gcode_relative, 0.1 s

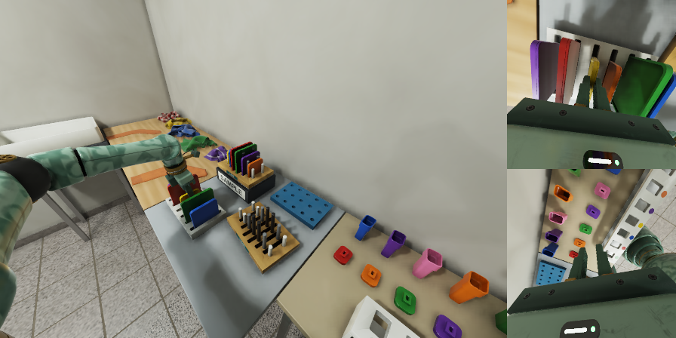R 450 -304 284, 0 -1 -100, -98 -21 0, 18. L 542 437 83, 12 -6 -99, -43 -90 0, 8. Base. Head 21 35. Camera 181 32 532, 76 30 -57, 36 -93 0

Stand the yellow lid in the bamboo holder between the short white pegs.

T2 G91 G1 X0.1 Y0.5 Z8.1 A0.0 B0.0 C0.0 S0.0
